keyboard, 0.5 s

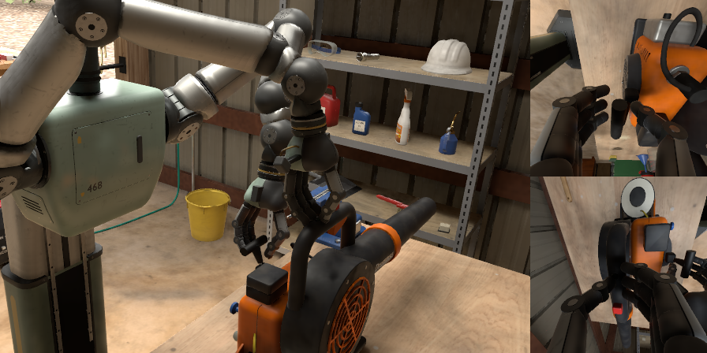R 113 398 852, 17 98 -6, -81 17 56, 7, tips 0 -13 145, 23 12 146, 0 12 147, -23 11 146. L 13 541 978, -13 96 -24, 83 -3 -56, 33, tips 0 26 145, 23 -22 147, 0 -24 147, -23 -22 147. Camera 1628, 2 36 93, 100 -5 0

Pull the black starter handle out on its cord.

R> f9 s1 x1 L> x17 thumb 0 -7 0 index 0 8 0 middle 0 7 0 ring 0 8 0
